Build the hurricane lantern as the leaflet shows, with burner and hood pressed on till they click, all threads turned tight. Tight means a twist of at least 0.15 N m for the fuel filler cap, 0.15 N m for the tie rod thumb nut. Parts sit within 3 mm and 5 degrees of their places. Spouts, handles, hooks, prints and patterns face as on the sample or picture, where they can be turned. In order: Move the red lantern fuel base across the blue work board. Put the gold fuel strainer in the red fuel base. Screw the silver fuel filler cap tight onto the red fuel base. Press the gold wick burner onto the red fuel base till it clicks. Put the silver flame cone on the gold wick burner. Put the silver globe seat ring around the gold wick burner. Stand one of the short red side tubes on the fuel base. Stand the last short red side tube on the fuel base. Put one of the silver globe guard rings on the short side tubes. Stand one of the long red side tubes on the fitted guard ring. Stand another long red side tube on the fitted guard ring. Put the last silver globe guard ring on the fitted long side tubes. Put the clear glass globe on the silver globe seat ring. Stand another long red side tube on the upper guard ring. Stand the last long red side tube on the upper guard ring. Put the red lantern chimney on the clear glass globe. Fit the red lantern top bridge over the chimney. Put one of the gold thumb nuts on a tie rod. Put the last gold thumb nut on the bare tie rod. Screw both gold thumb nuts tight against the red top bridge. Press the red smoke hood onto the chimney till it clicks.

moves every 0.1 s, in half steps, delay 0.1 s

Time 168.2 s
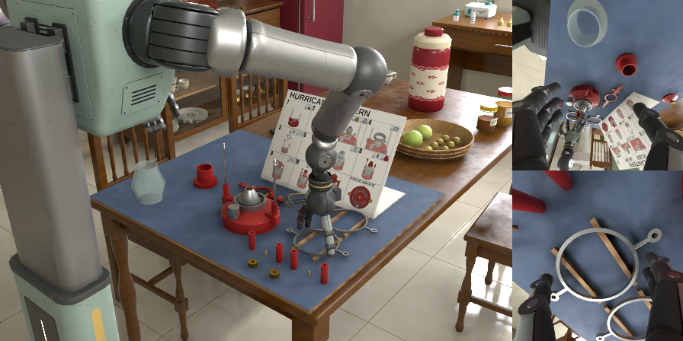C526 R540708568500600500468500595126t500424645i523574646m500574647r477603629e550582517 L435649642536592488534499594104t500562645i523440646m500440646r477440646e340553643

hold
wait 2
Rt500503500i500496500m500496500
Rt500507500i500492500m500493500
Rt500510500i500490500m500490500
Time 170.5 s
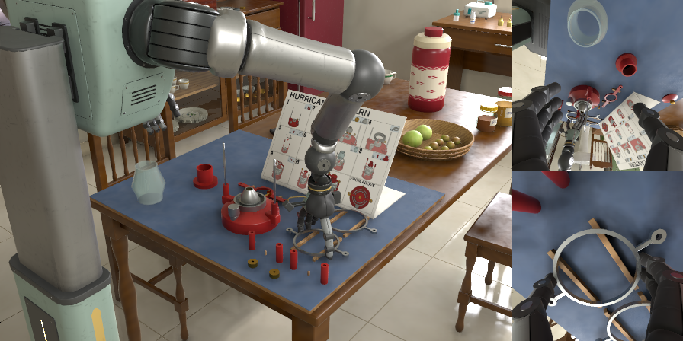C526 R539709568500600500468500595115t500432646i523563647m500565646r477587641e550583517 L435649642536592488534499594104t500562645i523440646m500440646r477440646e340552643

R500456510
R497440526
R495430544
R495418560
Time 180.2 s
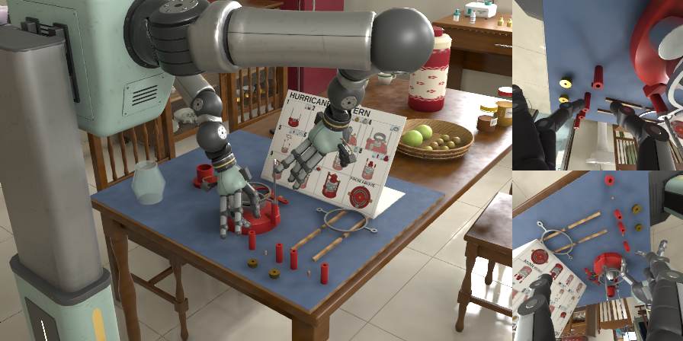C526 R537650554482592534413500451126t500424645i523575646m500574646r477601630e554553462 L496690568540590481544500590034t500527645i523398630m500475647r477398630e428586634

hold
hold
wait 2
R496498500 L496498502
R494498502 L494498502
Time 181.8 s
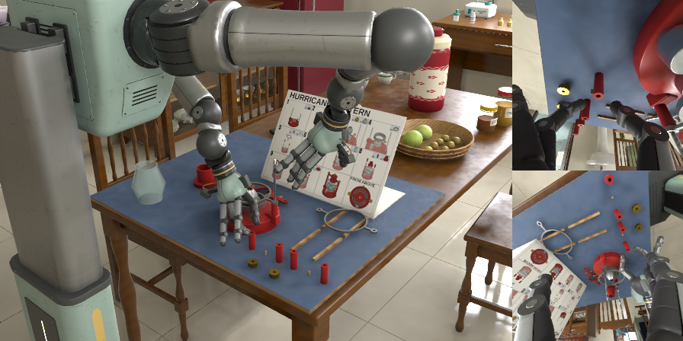C526 R537650554482592534413501451126t500424645i523575646m500574646r477601630e554553462 L496697568540590481543500590034t500527645i523398630m500475647r477398630e428591632

L498524498
L498512500
hold
L496498500
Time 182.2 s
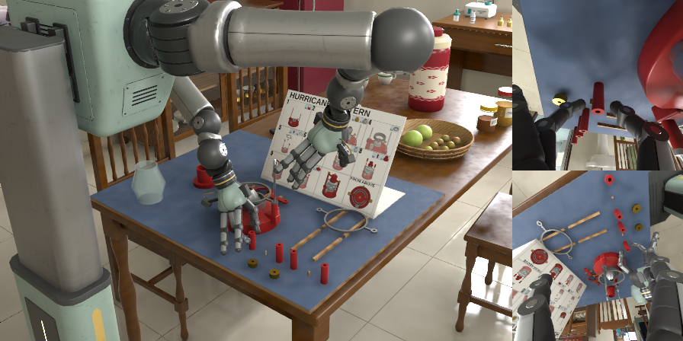C526 R537650554482592534413501451126t500424645i523575646m500574646r477601630e554553462 L496701568540590481544499590034t500527645i523398630m500475647r477398630e428593631

hold
Lt500498500i500499499m500501500
Lt500495500m500505500
Lt500492500m500508500
Lt500489500m500511500
Lt500496499i500499499m500505499
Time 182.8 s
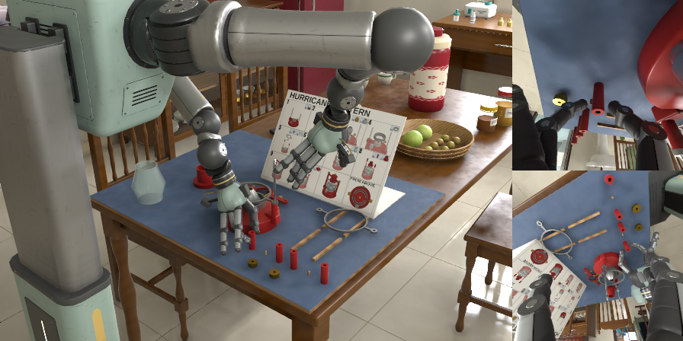C526 R537650554482592534413501451126t500424645i523575646m500574646r477601630e554553462 L496701568540590481543499590027t500523645i523399630m500479647r477398630e427593631

Lt500499500m500501500
Lt500498500m500502500
Lt500498499m500503499
Lt500492498i500501500m500511496r500501501
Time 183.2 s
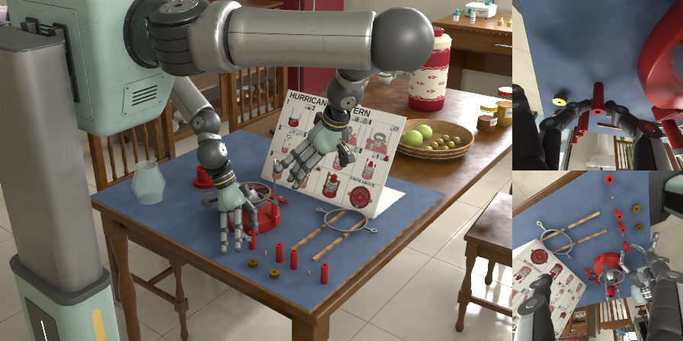C526 R537650554482592534413501451126t500424645i523575646m500574646r477601630e554553462 L496701568540590481543499590016t500518645i523399631m500485647r477398630e428593631

Lt500487495i500504503m500518492r500505504
Lt500487495i500506505m500519492r500508506
Lt500487495i500505504m500519492r500507505
Li500504503r500507505
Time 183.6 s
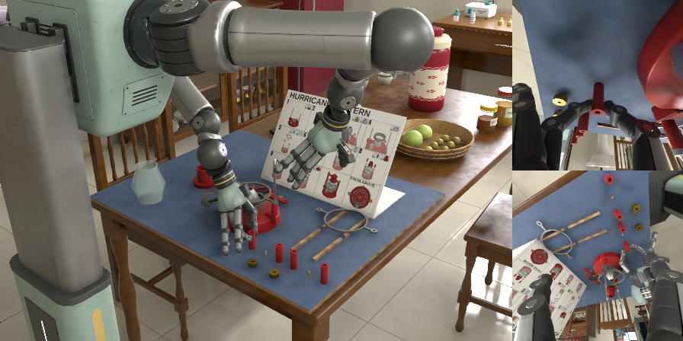C526 R537650554482592534413501451126t500424645i523575646m500574646r477601630e554553462 L496701568540590481543499590011t500516644i523406636m500487646r477403634e427593631

Lr500507504
Li500503502r500507504
L498496500r500507504
L498478500r500507504
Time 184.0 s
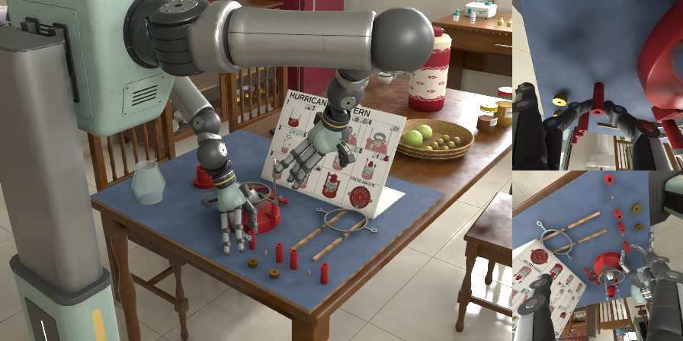C526 R537650554482592534413501451126t500424645i523575646m500574646r477601630e554553462 L496701568540590481543499590011t500516644i523410639m500487646r477412640e428593631

L498452500i500501500r500507504
L496424504500498500500i500501501r500507503e502452524
L492404512500494500500i500503501e497438532
L485398530500486500500i500504502e481436538
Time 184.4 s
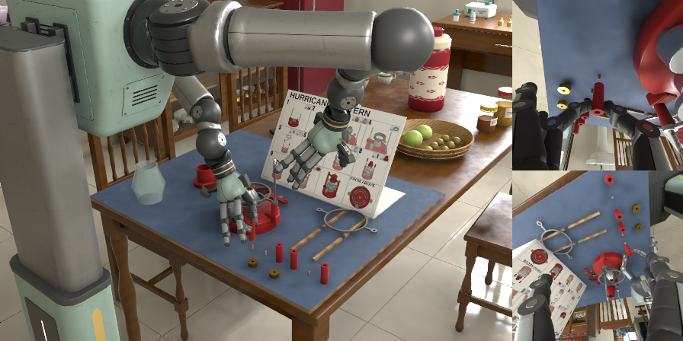C526 R537650554482592534413501451126t500424645i523575646m500574646r477601630e554553462 L496692568540590481543500590011t500516644i523412640m500487646r477420644e427588634

L477402550500478500500e465438541
L471414567500470500500i500504502e455440541
L466426577500466500500
L466430583500462500500i500504502
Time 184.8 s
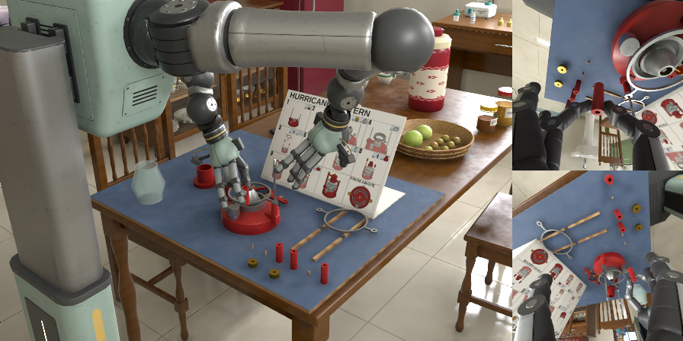C526 R537650554482592534413501451126t500424645i523575646m500574646r477601630e554553462 L490669581543590489524500597011t500516644i523417643m500487646r477423645e417571645

L466432585498462502500
L466432585498462502500i500503501
L464434581500462500500e446444517
L466434579502462500500i500502501
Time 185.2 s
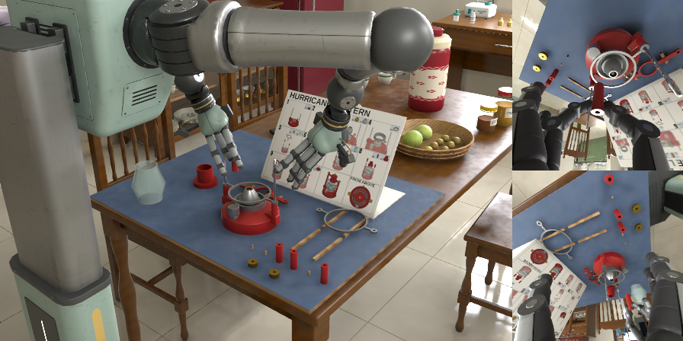C526 R537650554482592534413501451126t500424645i523575646m500574646r477601630e554553462 L484656597544590499499501600011t500516644i523420644m500487646r477423645e406563650

L469440571500466500500
L475450562500472500500
L481464548500478502500
L487490528500486502500
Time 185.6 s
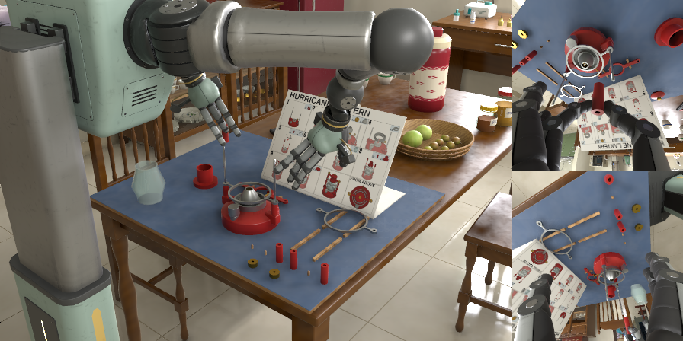C526 R537650554482592534413501451126t500424645i523575646m500574646r477601630e554553462 L478642613543590510474501596011t500516644i523422645m500487646r477423645e395552653

L492512516500494500500
L494514506500498500500
hold
L498500498
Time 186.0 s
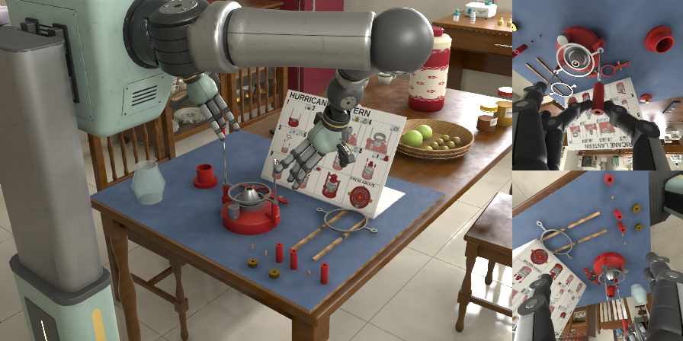C526 R537650554482592534413501451126t500424645i523575646m500574646r477601630e554553462 L476643618542590513467502594011t500516644i523422645m500487646r477423645e392552653

hold
hold
hold
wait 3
L498504498
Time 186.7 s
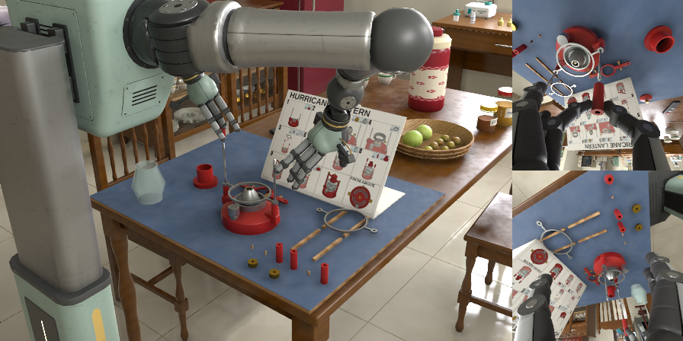C526 R537650554482592534413501451126t500424645i523575646m500574646r477601630e554553462 L476643618541590513467501594011t500516644i523422645m500487646r477423645e393552653

L498510498
L498512500
L498510500
L498508498
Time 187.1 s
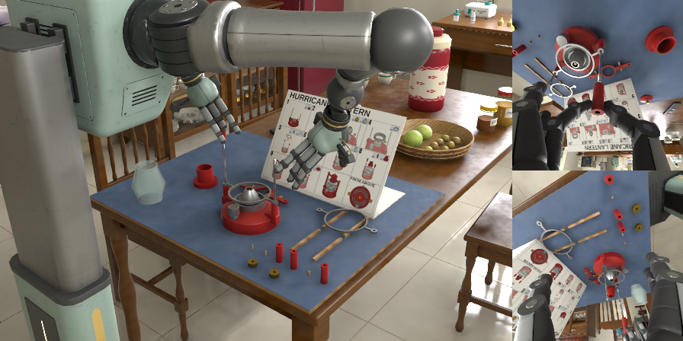C526 R537650554482592534413501451126t500424645i523575646m500574646r477601630e554553462 L476645618541590513467501594011t500516644i523422645m500487646r477423645e393554653

L498508498
L498508500
L496510500
L496508500
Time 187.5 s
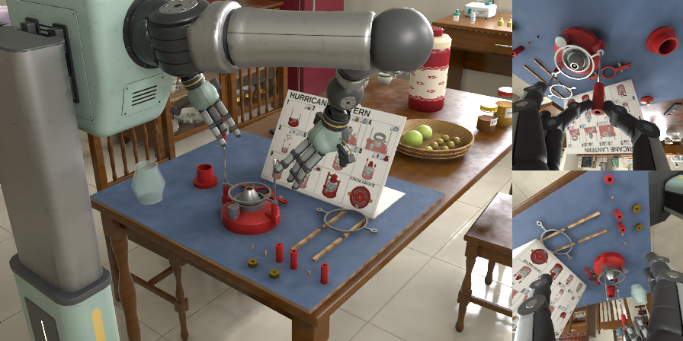C526 R537650554482592534413501451126t500424645i523575646m500574646r477601630e554553462 L477647618541590513467501594011t500516644i523422645m500487646r477423645e393555653

L498504500
L498500500
hold
hold
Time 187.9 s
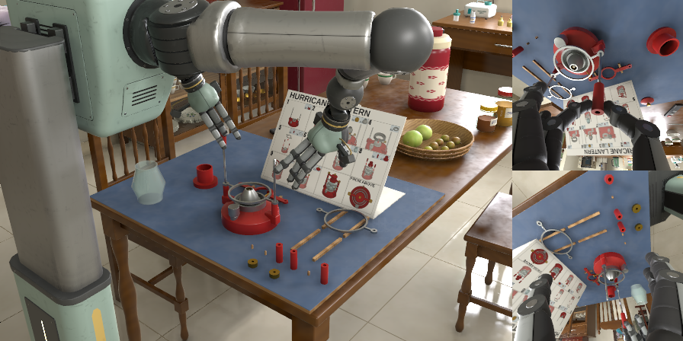C526 R537650554482592534413501451126t500424645i523575646m500574646r477601630e554553462 L477648618541590513467501594011t500516644i523422645m500487646r477423645e393556653

Ri500501500
Ri500509496
Ri500517491
Ri500519489
hold
Ri500512491
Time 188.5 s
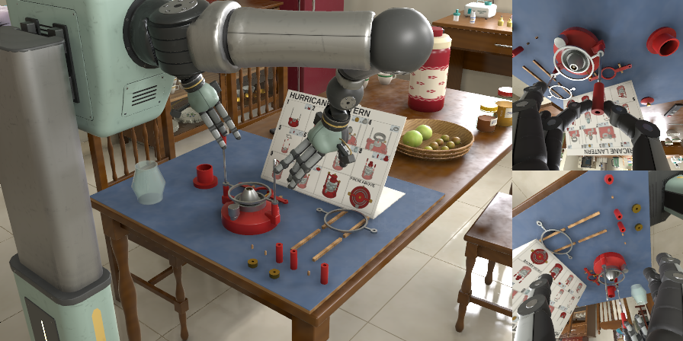C526 R537650554482592534413501451126t500424645i523589639m500574646r477601630e554553462 L477648618541590513467501594011t500516644i523422645m500487646r477423645e393556653

Ri500509493
hold
hold
R488520494500512500500t500504500m500495500r500501499 L498520498e504510502
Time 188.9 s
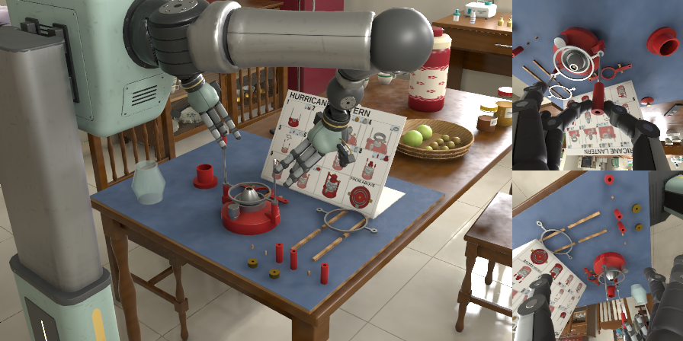C526 R537650554482592534413501451126t500424645i523602629m500574646r477601630e554553462 L477648618541590513467501594011t500516644i523422645m500487646r477423645e393556653

R478546486502526500500t500508500m500492500e496526490 L498544498e506524500
R466572477504538502500t500510500m500490500e492542482 L496562498e502542498
R459590471506548502500t500511500m500490500 L496572500e498552496
R457596469506554500500t500510500m500489500 L496574500e500550494
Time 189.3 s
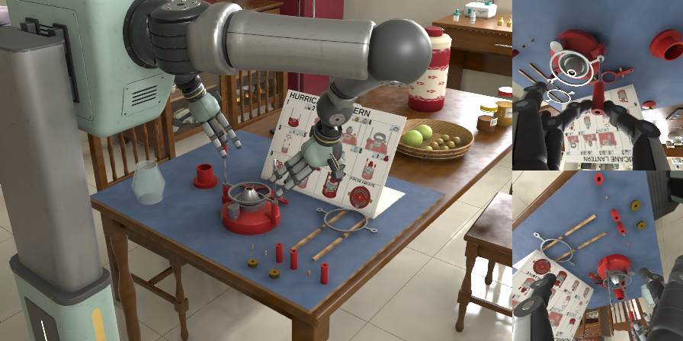C526 R533660552487592537405500468117t500431645i523603629m500566646r477601631e553558459 L477657618541590513467501594011t500516644i523422645m500487646r477423645e394562653

R455596471506554500500t500508500m500489500 L498572500e502546494
R459590473506550500500t500506499m500489500e498560514 L498562500e502538494
R464576477504542500500t500506499m500489500e492566510 L498548500e502530494
R476558484504526500500t500507499m500489500e492554508 L496534498e502520494
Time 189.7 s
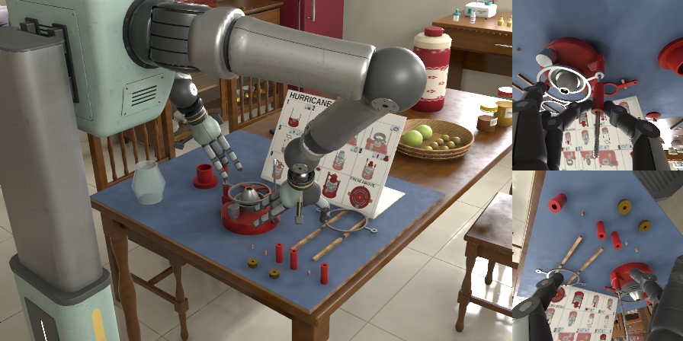C526 R525681546503590543400500507094t500441645i523603629m500552646r477601631e553569461 L477673618541590513467501594011t500516644i523422645m500487646r477423645e394572651

R486540492502512498500t500508500m500488500e496534510 L496524498
R494520498502506498500t500509500m500488500 L498512500
Rt500509500m500488500
Rt500509500m500488500
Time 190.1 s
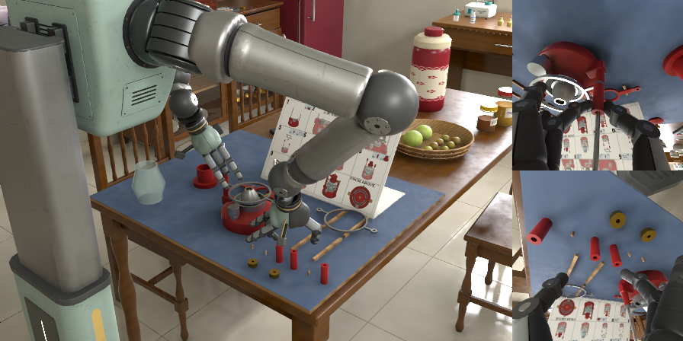C526 R521691543509590543402500520072t500449645i523603629m500539646r477601631e551577462 L477679618542590513467501595011t500516644i523422645m500487646r477423645e395575651

Rt500509500m500490500
Rt500509500m500495500
Rt500510500m500497500
Rt500511500m500498500
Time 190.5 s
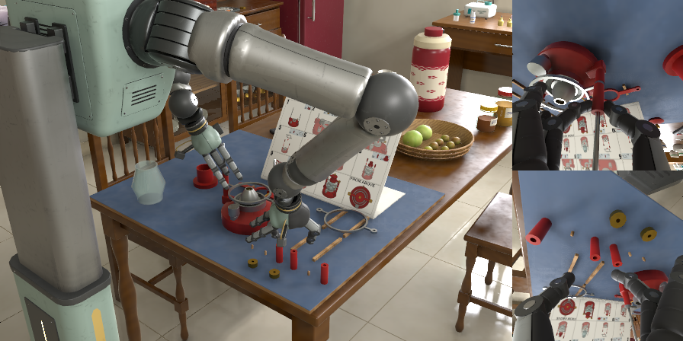C526 R522691543509589544402500520049t500460645i523603629m500527646r477601631e551577462 L477679618542590513467501595011t500516644i523422645m500487646r477423645e395575651

R500498498t500512500
Rt500502499m500495499
Rt500505499i500498502m500489498r500499500
Rt500502500i500500499m500501500r500502498
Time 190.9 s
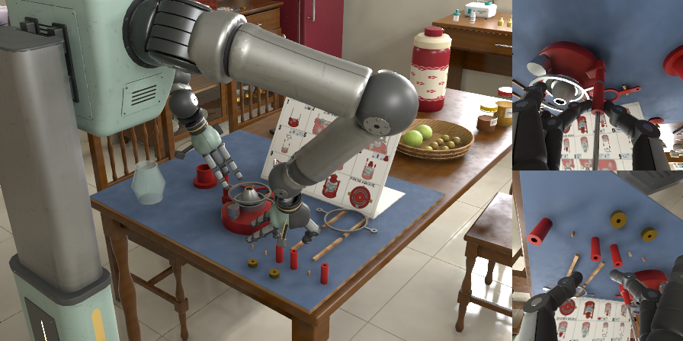C526 R522691543509589544402500520036t500469645i523603629m500523646r477601631e551577462 L477679618542590513467501595011t500516644i523422645m500487646r477423645e395575651

Rt500502500m500501500
R498508500t500503500m500506501r500503498 Lt500494498m500510497
R498524498i500502498r500504496 Lt500501500m500501500
R498534498i500502498r500503497 Lm500499500
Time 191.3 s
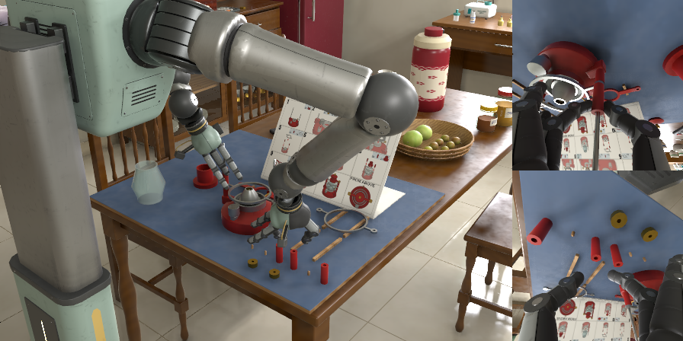C526 R522692543510589544402500520034t500472644i523599632m500523646r477600631e551579463 L477679618542590513467501595012t500516644i523422645m500486646r477423645e395575651

R498538500
R498534500 Lt500501500m500499500
R496526498i500502498 Li500498499m500499500r500498499
R498516498 L496490498t500505500i500497499m500495500r500497499
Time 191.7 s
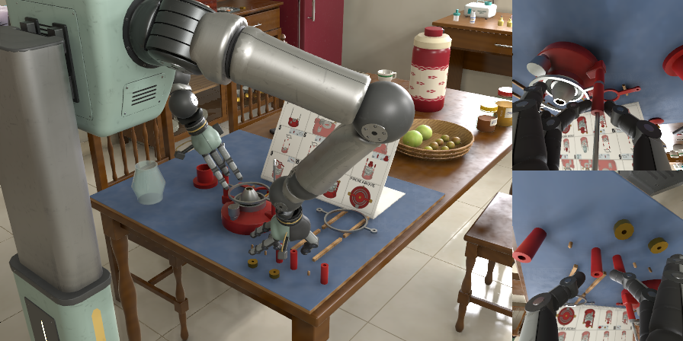C526 R522700543509589544402500520034t500473644i523598633m500525646r477602629e551583466 L477679618542590513467501595015t500518645i523422645m500484646r477423645e395575651

L492476498t500509500i500487493m500491500r500486493
Ri500503498 L478466500498506500500t500508500i500484490r500483491
L456464499500514502500i500484489r500484490
Ri500504497 L434458499500522502500i500489492r500489492
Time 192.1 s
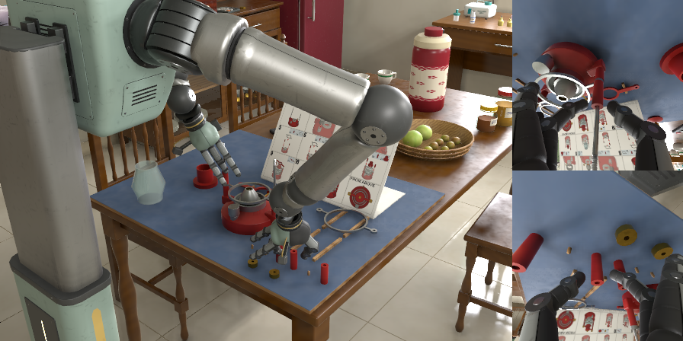C526 R522702543509590544402500520034t500473644i523597634m500525646r477602629e551584467 L475675618542590512469502595029t500524645i523411640m500478646r477411639e392572652

Ri500505496 L418450496500528502500i500492494r500495496
L408444502500532502500i500495496r500496497
L408444514500534504500r500496496e382452488
L413446532500536504500i500499499e380452476
